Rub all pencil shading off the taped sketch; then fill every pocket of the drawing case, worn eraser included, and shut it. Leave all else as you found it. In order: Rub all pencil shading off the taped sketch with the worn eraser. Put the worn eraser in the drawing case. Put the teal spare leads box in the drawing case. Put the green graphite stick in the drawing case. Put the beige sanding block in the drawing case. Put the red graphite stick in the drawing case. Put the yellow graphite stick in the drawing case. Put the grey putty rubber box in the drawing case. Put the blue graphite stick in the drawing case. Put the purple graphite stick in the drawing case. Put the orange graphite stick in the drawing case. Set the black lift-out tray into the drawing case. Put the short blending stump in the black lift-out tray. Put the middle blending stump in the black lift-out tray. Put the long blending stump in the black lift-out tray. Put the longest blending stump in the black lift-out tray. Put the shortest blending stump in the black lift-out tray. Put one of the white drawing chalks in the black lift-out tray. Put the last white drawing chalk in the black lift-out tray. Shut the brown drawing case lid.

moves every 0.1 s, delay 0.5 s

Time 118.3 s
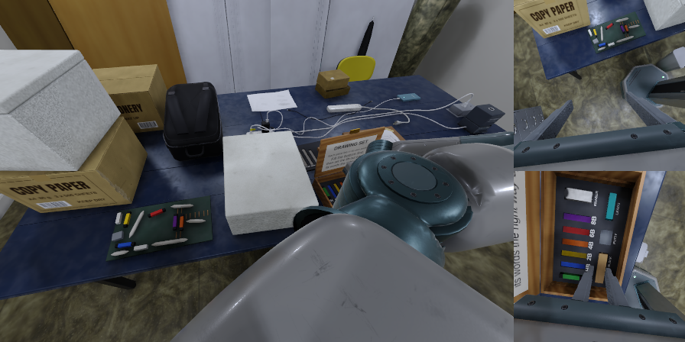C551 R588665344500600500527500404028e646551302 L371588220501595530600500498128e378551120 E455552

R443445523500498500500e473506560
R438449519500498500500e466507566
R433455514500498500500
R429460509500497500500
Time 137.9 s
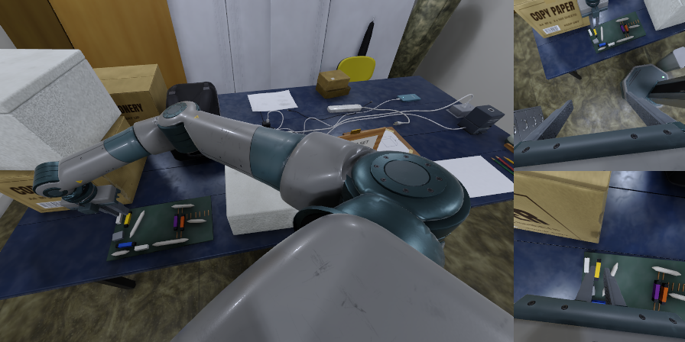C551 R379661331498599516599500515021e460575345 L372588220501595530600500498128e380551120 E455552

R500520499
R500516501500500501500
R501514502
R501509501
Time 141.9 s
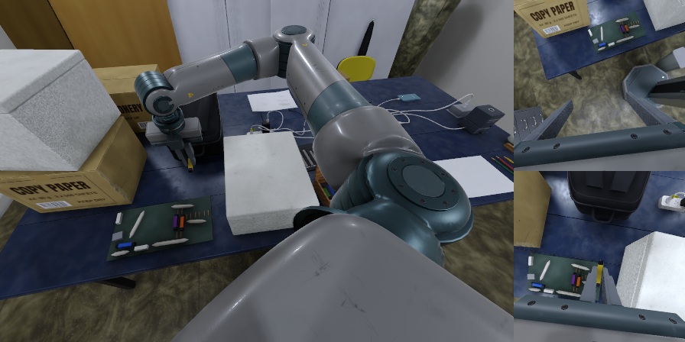C551 R450620357495599515598502520012e529548385 L372588219501595530600500498128e380552119 E455552

R580480514
R581482513500499499500
R582486511
R582489509500498499500
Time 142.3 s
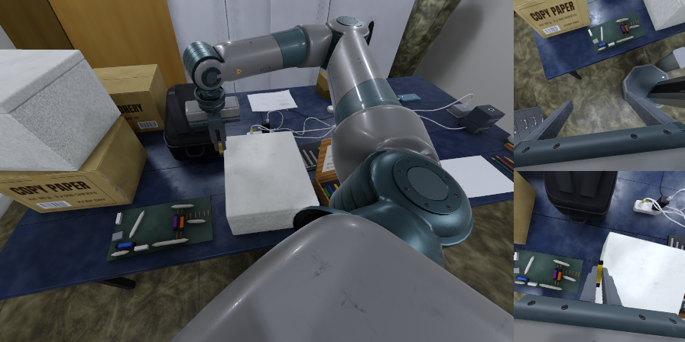C551 R476609363495599515598501522012e559544384 L371588219501595530600500498128e380552119 E455552

R583494507
R583499504
R583505502500499499500e565526429
R582511499e556528426
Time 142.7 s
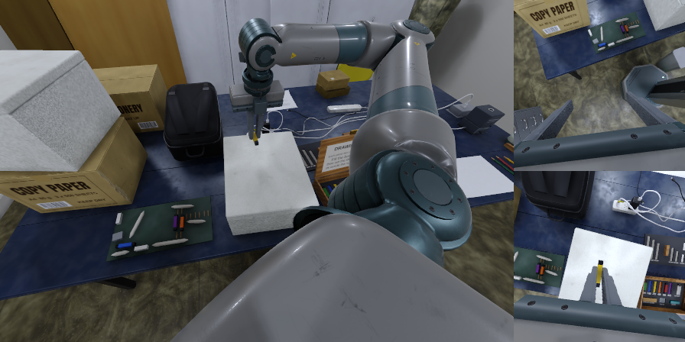C551 R504602369495599515597501523012e590545374 L371588219501595530600500498128e379552119 E455552

R579520497500499499500e550529422
R576529494e543527419
R571538491e535523419
R565546489e527522421
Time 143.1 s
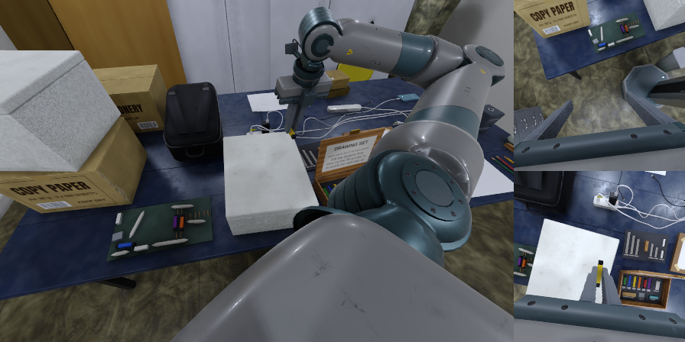C551 R532599371495599515597501525012e618552353 L371588220501595530600500498128e379552119 E455552

R557555487e518520429
R548562487e512519437
R538569487e508518446
R529572488e503516460
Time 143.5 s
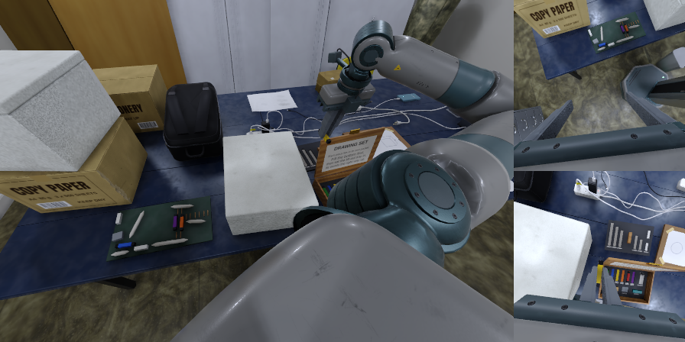C551 R560606371495599514596501527012e637562325 L371588220501595530600500498128e379552120 E455552

R520572490e503500477
R512567493e503484497
R507554496e503474511
R502540499e501479517
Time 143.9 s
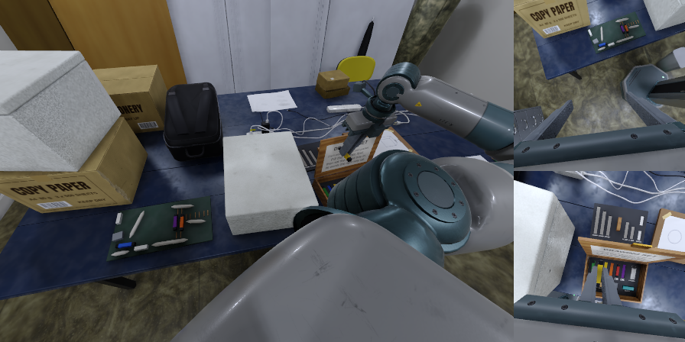C551 R581625367495599514596501526012e645569299 L371588220501595530600500498128e378552120 E455552

R501522500e500487513
R500509500
hold
hold
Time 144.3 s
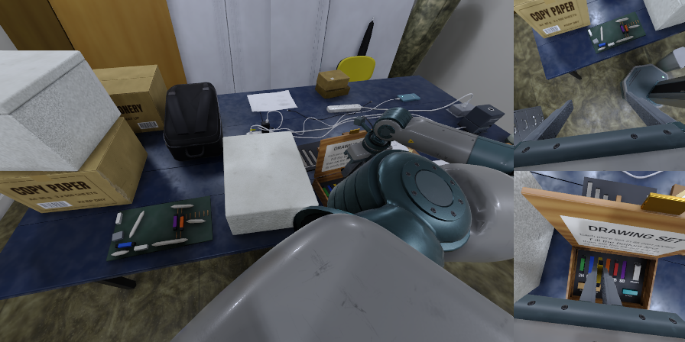C551 R590650363496599514596500526012e646571290 L371588220501595530600500498128e378552120 E455552

hold
hold
hold
hold
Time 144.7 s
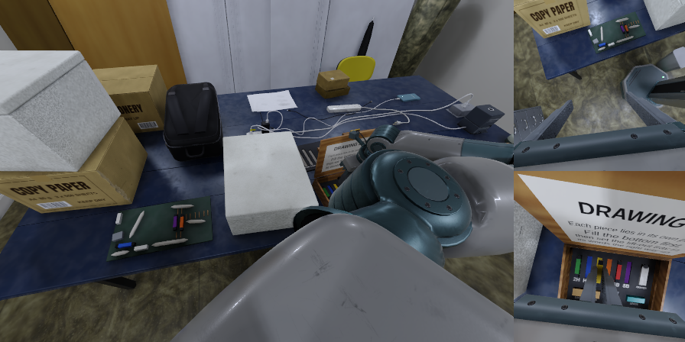C551 R590661363496599515596500527012e646565294 L371588220501595530600500498128e378552120 E455552

hold
R499500499
hold
hold
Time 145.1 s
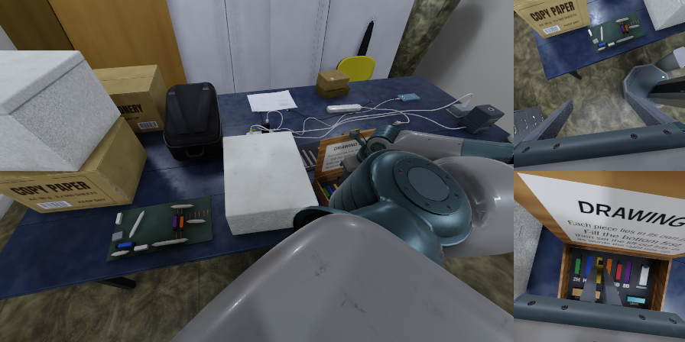C551 R590661363496599515596500526012e646565294 L371588220501595530600500498128e378552120 E455552

hold
hold
hold
hold
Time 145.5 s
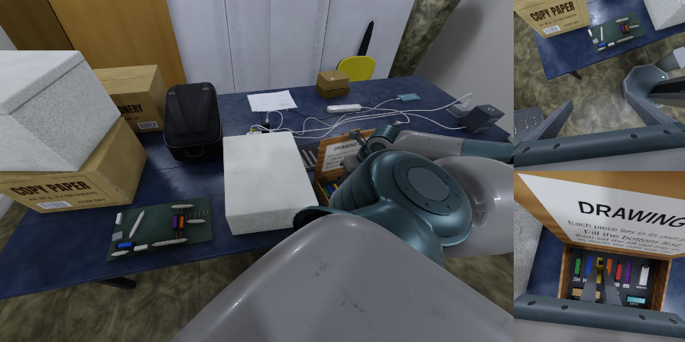C551 R590661363496599515596500526012e646565294 L371588220501595530600500498128e378552120 E455552

R500510501
R500520501500499500500e498508506
R500525501e497510508
R500522501e498510505
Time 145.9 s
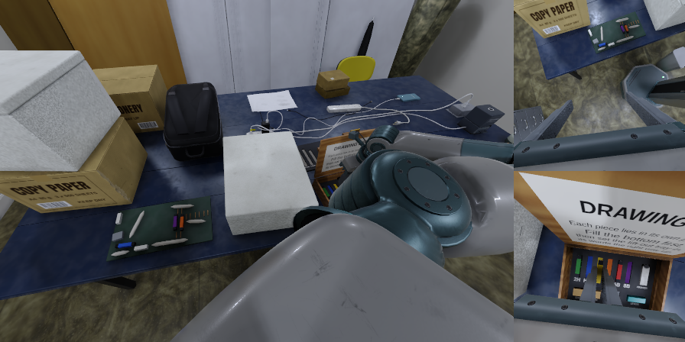C551 R590661363496599515596500526012e646565294 L371588220501595530600500498128e378552120 E455552

R501518500e498508504
R500514500e498507504
R500509499
hold
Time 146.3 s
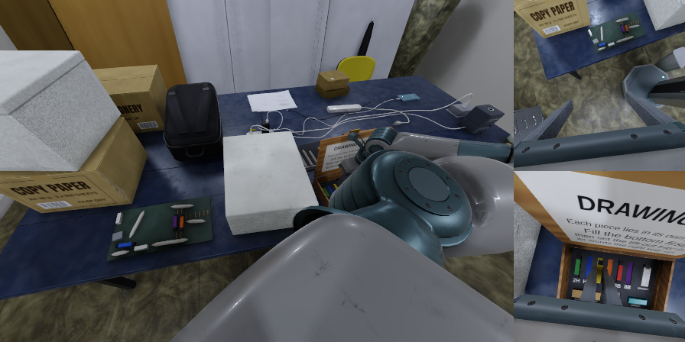C551 R590664363496599514596500527012e646566296 L371588220501595530600500498128e378552120 E455552

hold
hold
R501499500500500500510
R501499500500500500506
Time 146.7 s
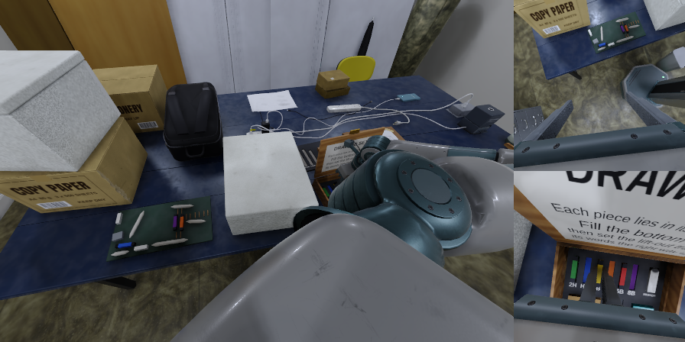C551 R590672363496599514596500527012e645569297 L371588220501595530600500498128e378552120 E455552

hold
hold
R500498500
R500491500
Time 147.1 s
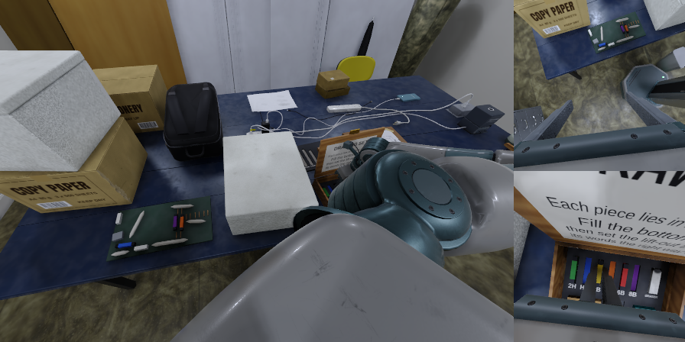C551 R590673363496599514596500527012e645570298 L371588220501595530600500498128e378552120 E455552

R500480499500501500500e502494494
R498464498499506500500e503490492
R495449498498513500500e502488495
R486437499496519499500e501486507
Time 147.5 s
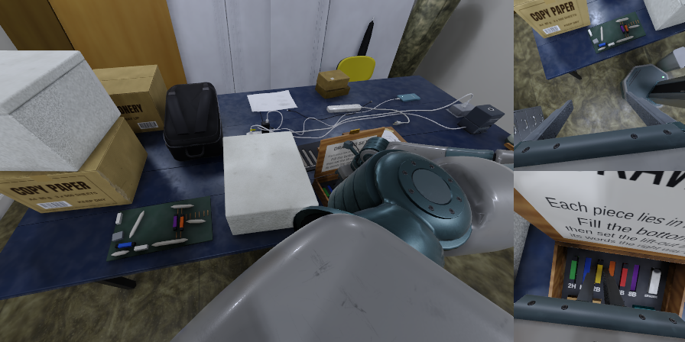C551 R590673363496599514596500527018e645570298 L371588220501595530600500498128e378552120 E455552

R477430501495522499519e498487520
R466430503494524500500e493490536
R458433504494526500500e489494548
R448440503494527501500e482495561
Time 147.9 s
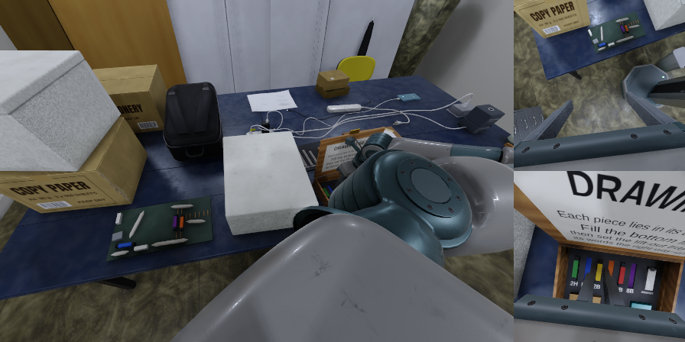C551 R590666363496599514597500525018e646567296 L371588220501595530600500498128e378551120 E455552

R441445501494527501500e476492570
R435453499494527501500e469488576
R430459496494527502500e460486578
R425466494495528502500e454484578
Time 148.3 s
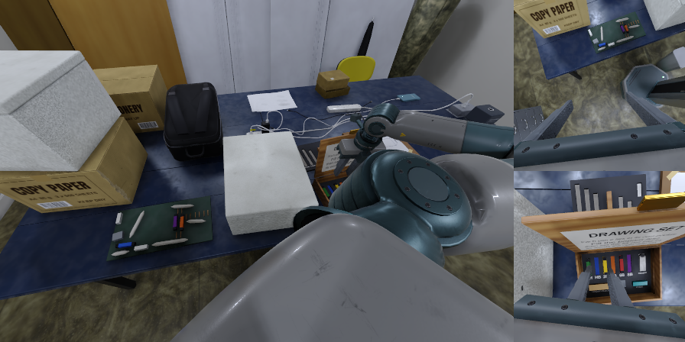C551 R583643364500600510600500500037e645563301 L371588220501595530600500498128e378552120 E455552

R423473491495527503500
R422480489495526503500
R421486487496525504500
R420491485496525504500
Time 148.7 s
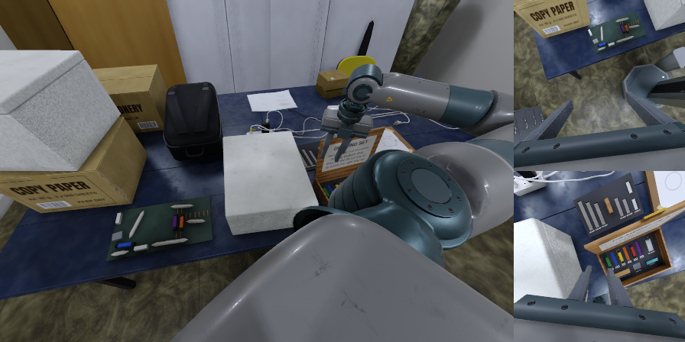C551 R563623364501600503595500468037e638560324 L371588220501595530600500498128e378551120 E455552

R419496483497524505500e431482552
R420501482497523505500e429482546
R420504481497522505500e427485541
R421508481498521505500e422487535
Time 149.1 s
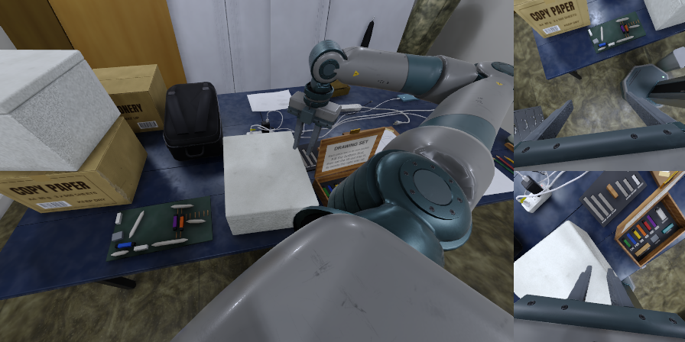C551 R536613362498600498579500438037e621554351 L371588220501595530600500498128e379551120 E455552

R421511480498519505500
R422514479499514504500
R423516478499508503500
R425519477500504502500
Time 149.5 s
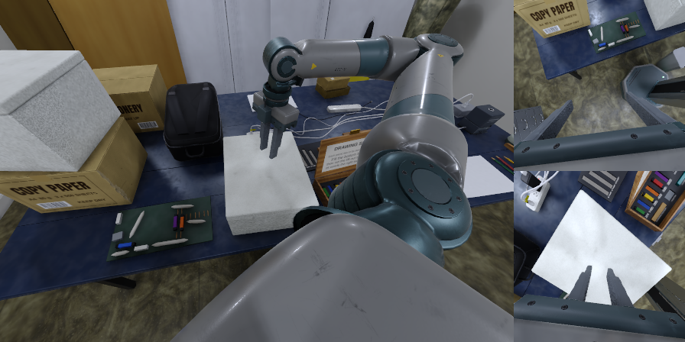C551 R508611357493600495557500418037e597548370 L371588220501595530600500498128e379552119 E455552

R426522477e411508506
R426523476e414508500
R427525476e417511494
R428527475e421516489
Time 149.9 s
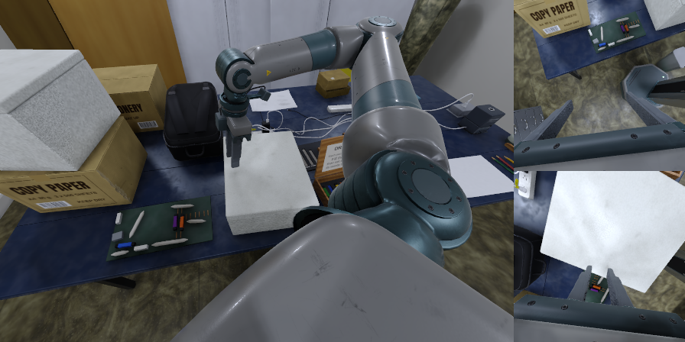C551 R480614350488599495537500407037e568543382 L371588220501595530600500498128e379551120 E455552

R429529475e424519484 Le499497501
R430530475e427521479
R431532475e431524475
R432534475e433526470
